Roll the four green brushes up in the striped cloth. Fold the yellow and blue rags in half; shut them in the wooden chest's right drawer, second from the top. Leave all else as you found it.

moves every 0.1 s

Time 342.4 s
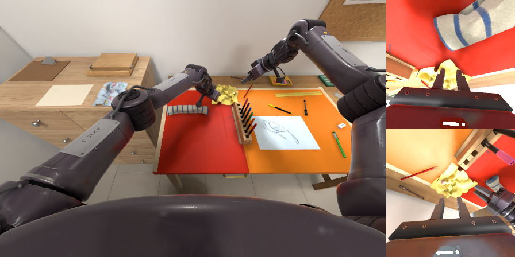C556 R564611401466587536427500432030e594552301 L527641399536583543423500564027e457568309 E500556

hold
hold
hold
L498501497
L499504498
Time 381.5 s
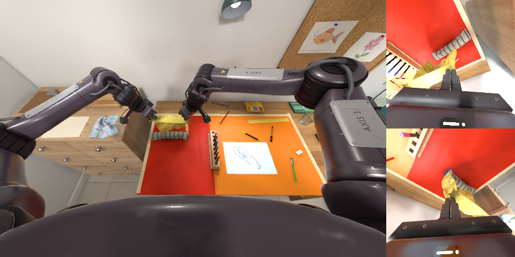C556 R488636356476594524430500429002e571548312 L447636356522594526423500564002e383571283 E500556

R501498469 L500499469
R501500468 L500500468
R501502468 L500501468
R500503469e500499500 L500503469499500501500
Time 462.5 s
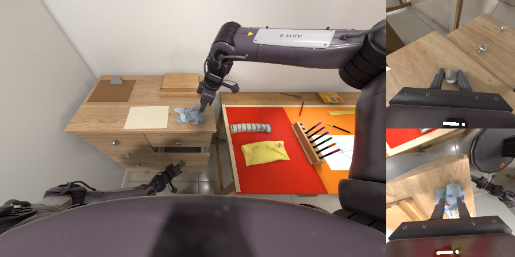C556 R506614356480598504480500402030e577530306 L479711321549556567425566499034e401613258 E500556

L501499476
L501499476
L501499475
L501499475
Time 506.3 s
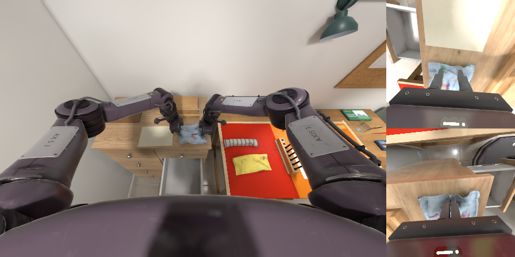C556 R511682361481598500501500400002e561568312 L476673359519598501494500600033e419574307 E500556

L500499499500500500493
hold
hold
L501501499
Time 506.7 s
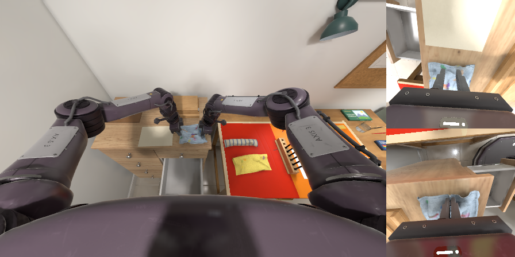C556 R511682361481598500501500400002e561569312 L476673359519598501494500600026e419574307 E500556

L502503500500501500500
L504506500500502500500
L506508500501502500500
L506508499501502500500
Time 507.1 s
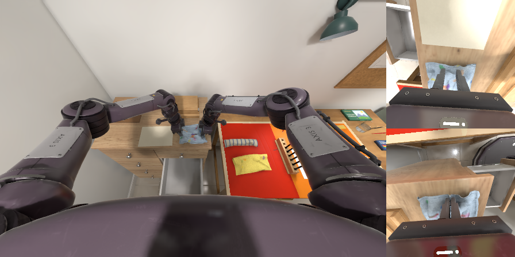C556 R511682361481598500501500400002e561568312 L478676360519598501496500600026e422575307 E500556

L504508499
L503508499
L502507499
L501505499
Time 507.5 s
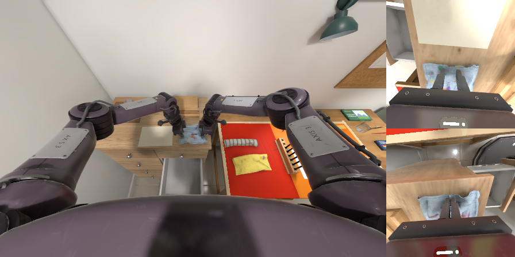C556 R511682361481598500501500400002e561568312 L480680360519598501497500600026e424577307 E500556

L500503499
L501502498
hold
hold
L499499499
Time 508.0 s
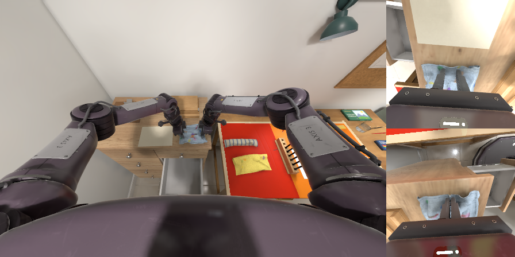C556 R511682361481598500501500400002e561568312 L480681360519598501497500600026e425578307 E500556

hold
hold
L500499500
hold
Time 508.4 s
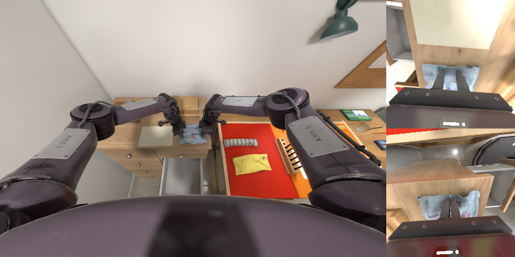C556 R511682361481598500501500400002e561569312 L480681360519598501497500600026e425578307 E500556

hold
hold
L499501499
L499502499
L500503498
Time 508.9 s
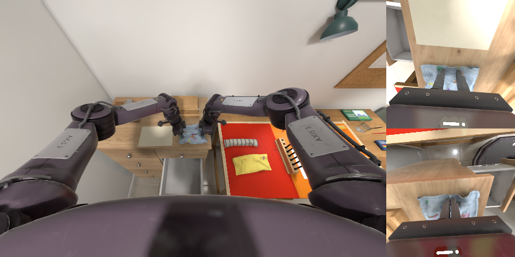C556 R511682361481598500501500400002e561569312 L479681360519598501497500600026e425578307 E500556

L501502498
L500503498
L500503498500501500493
hold
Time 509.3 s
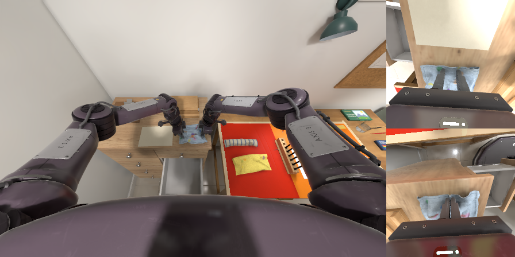C556 R511682361481598500501500400002e561569312 L479682360519598501498499600026e426578308 E500556

L500502498
L500502498500500500504
L500502499500500500495
hold
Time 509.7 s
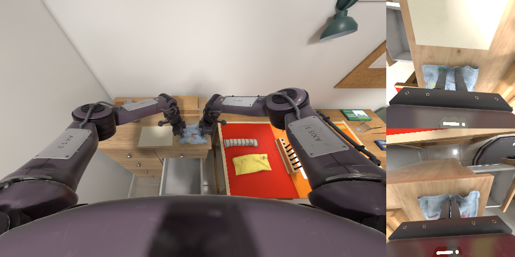C556 R511682361481598500501500400002e561569312 L479682360519598501498500600020e426578308 E500556

hold
L500502498
L500502498500500500494
hold
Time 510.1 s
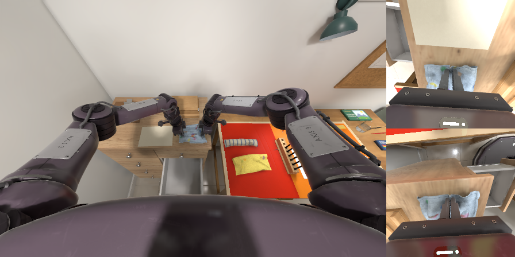C556 R511682361481598500501500400002e561569312 L479682360519598501498499600007e426578308 E500556

L500502498500500500497
hold
L500502498500500500497
hold
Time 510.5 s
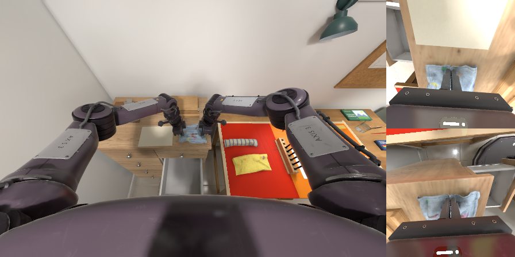C556 R511682361481598500501500400002e561569312 L480682360519598501498499600002e426578308 E500556

hold
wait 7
R501500498 L500500498
R501497498 L500497498
R501493498 L500493499
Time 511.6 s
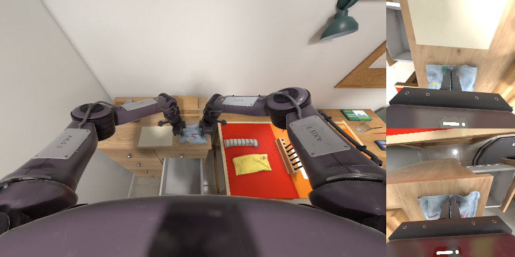C556 R511681360481598500501500400002e561568311 L480681360519598501498500600002e425578307 E500556

R501489498500501501500 L499489499
R500486497 L499486498
R500485497 L500484498
R501484498 L500484499499501500500
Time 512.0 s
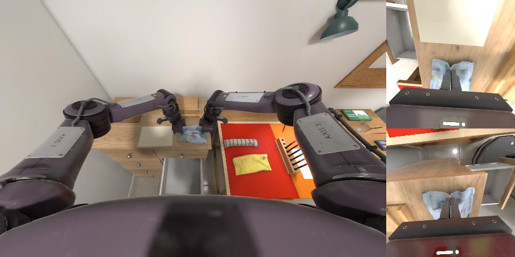C556 R511675360481598500500500400002e565565312 L479675360519598501498500600002e423576307 E500556

R501484499 L499485499
R501484499 L500484499
R501484499 L499484498
R500484498 L499484498
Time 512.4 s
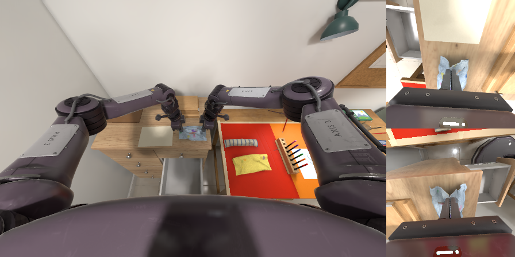C556 R511668360480598500500500400002e567560311 L479668360519598500499500600002e421572307 E500556

R500484498 L500484498
R501484498 L500484499
R501484499 L500484499
R500486499 L500486498
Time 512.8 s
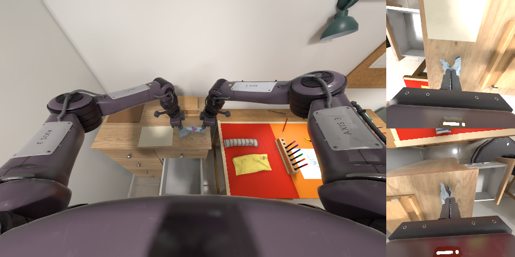C556 R511661360481598500500500400002e570556311 L479661360519598500499500600002e419569308 E500556

R500489498 L500489498
R500492498 L499492498
R501494499 L499494498
L500496499
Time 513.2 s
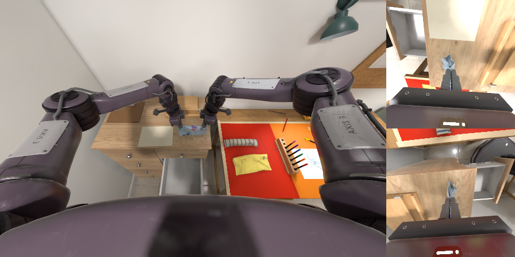C556 R511658360481598500500500400002e571554311 L479658360519598500499500600002e418568308 E500556

hold
hold
R500499498
hold
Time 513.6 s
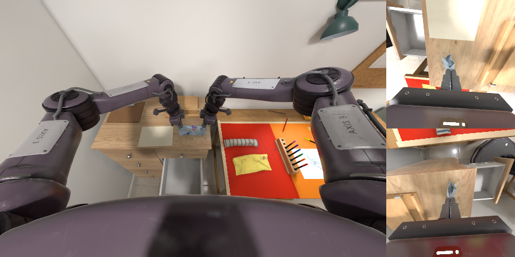C556 R511658360481598500501500400002e571554311 L479658360519598500499500600002e418567308 E500556

hold
hold
hold
hold
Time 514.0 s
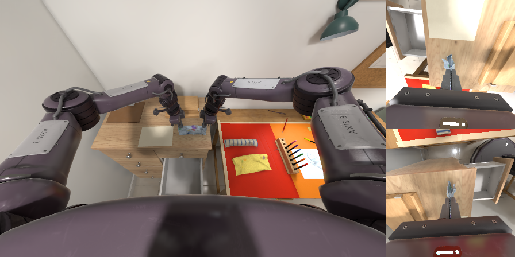C556 R511658360481598500500500400002e571554311 L479658360519598500499500600002e418567308 E500556

L500499498
hold
hold
hold
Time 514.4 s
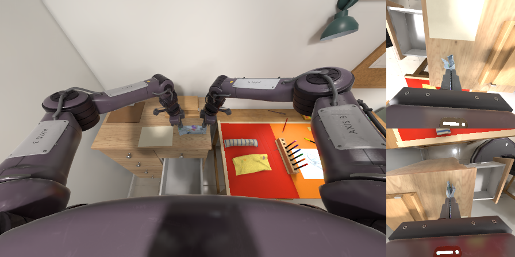C556 R511658360481598500500500400002e571554311 L479658360519598500499500600002e418567308 E500556

hold
hold
hold
hold
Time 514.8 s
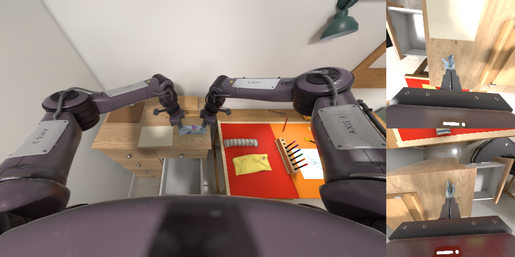C556 R511658360481598500500500400002e571554311 L479658360519598500499500600002e418567308 E500556

hold
hold
hold
hold
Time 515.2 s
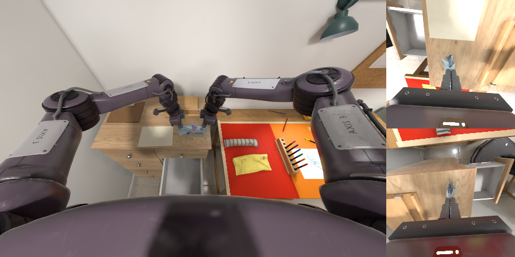C556 R511658360481598500500500400002e571554311 L479658360519598500499500600002e418567308 E500556

hold
hold
hold
hold
hold
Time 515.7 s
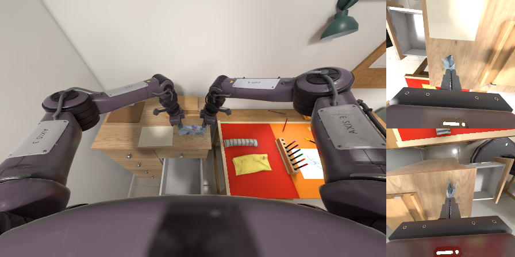C556 R511658360481598500500500400002e571554311 L479658360519598500499500600002e418567308 E500556

R499499494e497498501 L499499494
R498499489 L498499488
R496499484 L496499483
R494498478500500499500 L494499479e487499495
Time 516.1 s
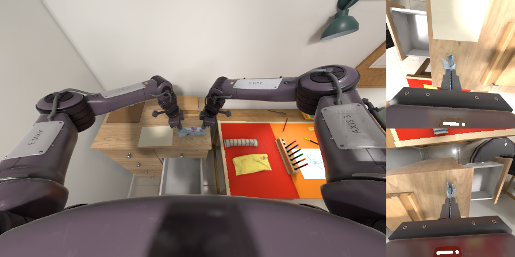C556 R510658356481598500500500400002e572553311 L478658356519598500499500600002e414568306 E500556

R493498473 L493499473e483499493
R492499470 L492499469e481501491
R491499467 L491499467500500501500
R491499467 L491499468
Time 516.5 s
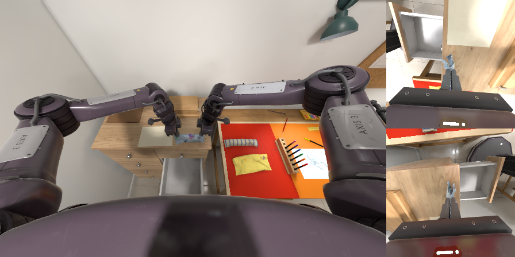C556 R507658344482598500500500400002e576553310 L475658343518598500499500600002e404568302 E500556

R492500468499499499500 L491500469
R492502469 L491501469
R490503469500500499500e496502502 L491503469500500501500
R490504469 L490504469e487501490
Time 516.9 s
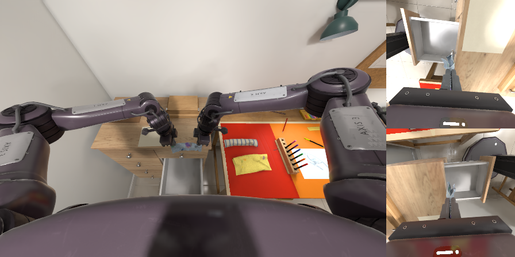C556 R503658330483599499501500400002e576553310 L470658330518598501499499600002e396569296 E500556

R490505470500500499500 L490505469
R490506469 L490506470500500501500
R490507469500500499500 L490507469
R491507470 L490507470500500501500
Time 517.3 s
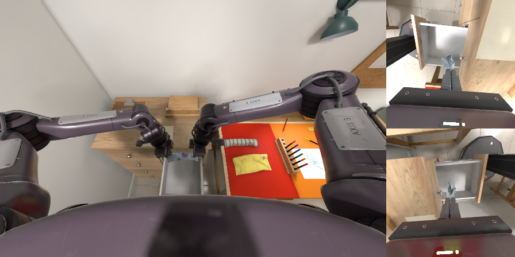C556 R498661317484599500501500400002e573556311 L466661317516599501499499600002e389570291 E500556

R491508471500500499500 L491509471500500502500
R492510473500500498500 L492511472
R494514475 L494513476500501502500
R495517478500500498500e485511502 L495516478
